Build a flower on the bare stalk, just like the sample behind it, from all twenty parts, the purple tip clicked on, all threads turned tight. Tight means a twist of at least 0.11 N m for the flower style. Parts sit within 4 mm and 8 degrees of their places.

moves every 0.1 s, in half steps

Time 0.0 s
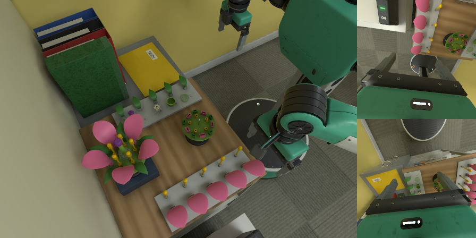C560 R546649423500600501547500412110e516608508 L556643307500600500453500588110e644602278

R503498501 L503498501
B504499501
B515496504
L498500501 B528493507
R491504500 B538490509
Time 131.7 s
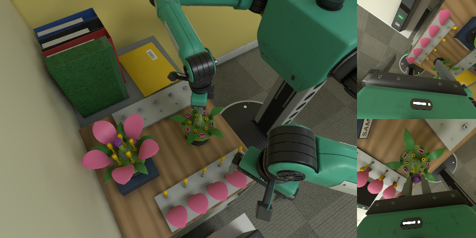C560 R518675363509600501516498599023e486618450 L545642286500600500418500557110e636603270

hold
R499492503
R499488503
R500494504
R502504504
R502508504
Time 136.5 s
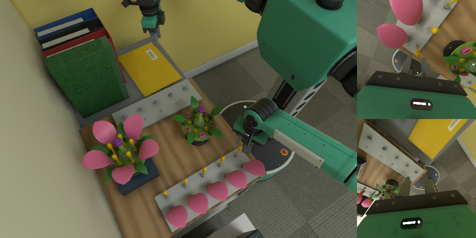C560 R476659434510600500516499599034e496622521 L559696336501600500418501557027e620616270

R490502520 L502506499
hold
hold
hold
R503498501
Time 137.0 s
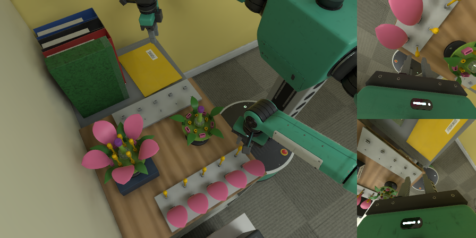C560 R475659436509600500516498599034e497622522 L559697336500600500418500557027e619616270

R502498499
R504498498
hold
hold
hold
L499514498
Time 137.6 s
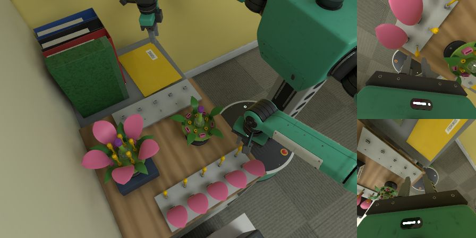C560 R475659436509600500516498599034e497622522 L559697336500600500418500557027e619616270

L495532498
L497540499
L500536500
L502526499
L502516499e494504501
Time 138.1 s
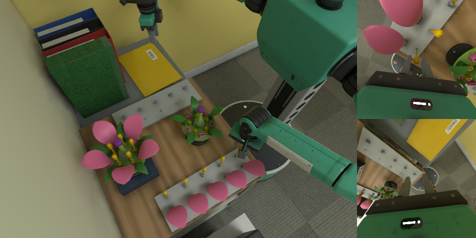C560 R475659436509600500516498599034e497622522 L558706336500600500418500557027e617621269

L503508501
hold
hold
L502498499500498500472
hold
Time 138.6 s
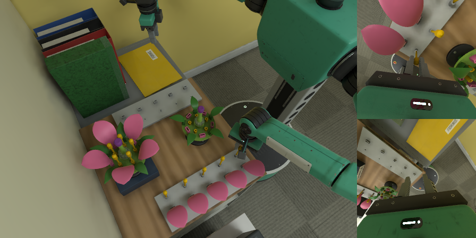C560 R475660436509600500516498599034e497622522 L558707336500600500418500557013e616621270

hold
hold
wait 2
L503474501
L503446501
L503416501498494501500
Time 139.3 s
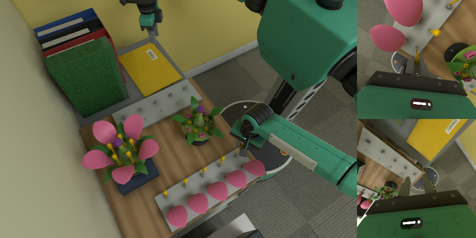C560 R475660436509600500516498599034e497622522 L558699336500600500417500556013e618619270

L497396504500484500500e515448508
L476392514500474500500e493440517
L451402524500466500500e464444526
L427420533500462500500e435454536
L411438541500460500500e418460547
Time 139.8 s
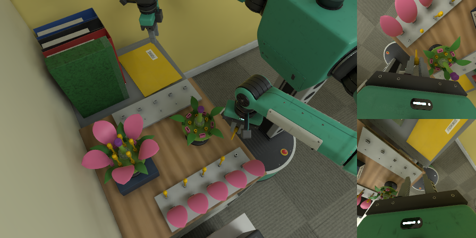C560 R475659436509600500516498599034e497622522 L546674342501600499405501530013e613604275

L400456546500460500500e408468554
L398472547500462500500e408476558
L406490544501468502500
L416508537501476502500
L439526525501486502500
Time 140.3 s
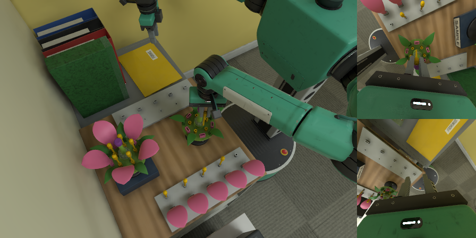C560 R475660436509600500516498599034e497622522 L520671353502600500400502501013e589599290

L463538516501494502500
L485538505
L499532498
L504524498
L504514500
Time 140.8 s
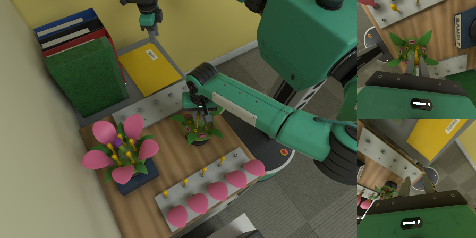C560 R475659436509600500516498599034e497622522 L516680355501600500400501500013e584604292

L504506500
hold
hold
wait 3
L503498496
hold
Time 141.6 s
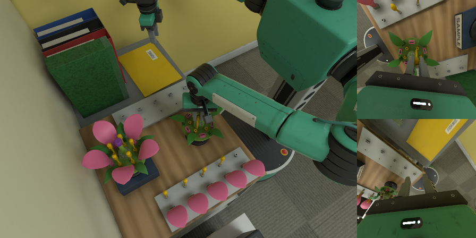C560 R475660436509600500516498599034e497622522 L517680354501600500400501500013e584605292

hold
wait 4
L499502498499500503500
L496508497
L499514498
L502516499
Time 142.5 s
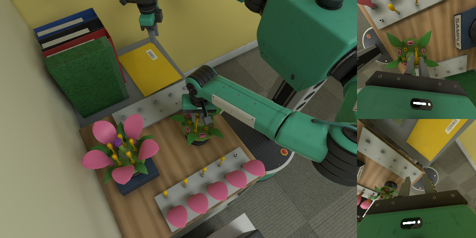C560 R475660436509600500516498599034e497622522 L516682354500600500400500500013e583606292

L504514498
L504510498e496502502
L502508499
L502506499
L502504499
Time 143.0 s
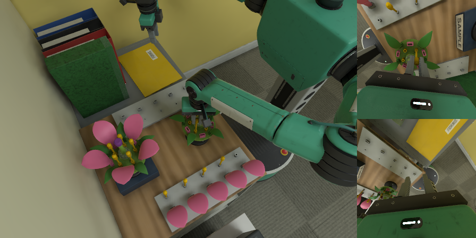C560 R475660436509600500516498599034e497622522 L516685354500600500400500500013e583606292

hold
hold
L504506500
L504514500
L502514499
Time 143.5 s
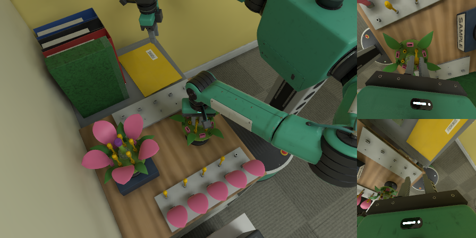C560 R475660436509600500516498599034e497622522 L516688354500600500400500500013e582607292

L502508499500500500511
hold
hold
hold
hold
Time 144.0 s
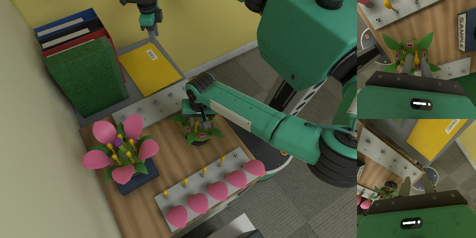C560 R475660436509600500516498599034e497622522 L516689354500600500400500500024e582608292

hold
L502472499
L504446498
L512444492501498502500
L522456481500494500504
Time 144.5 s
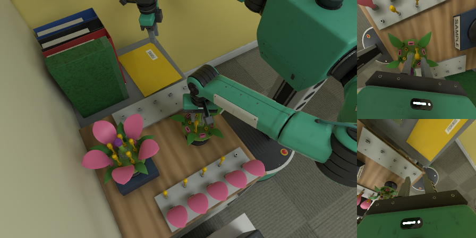C560 R475660436509600500516498599034e497622522 L517679353499600500400499499024e585604291

L543476452500486500500e550484469
L565494428500478500500e576492450
L580510412500472500500e591506440
L582524409502468499500e595514443
L574542419502470499500
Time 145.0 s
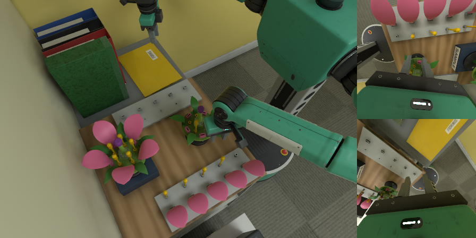C560 R475659436509600500516498599034e497622522 L535681332499600500403500475028e606603278

L556554437500476500500
L532562465499484498500
L512562488499492498500
L504552498
L501538502
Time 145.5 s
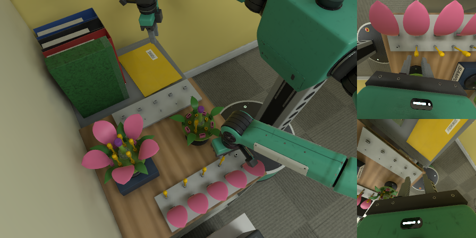C560 R475660436510600500516498599034e497622522 L540697326500600500406500466028e613612273

L503524501498500501500
L502514499
L502506499
hold
hold
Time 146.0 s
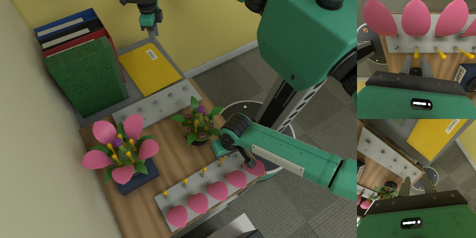C560 R475659436509600500516498599034e497622522 L540700325500600500406500466028e612613273

L502512499
L504524498e490506503
L504530498e491512500
L502526499e491514500
L502522499
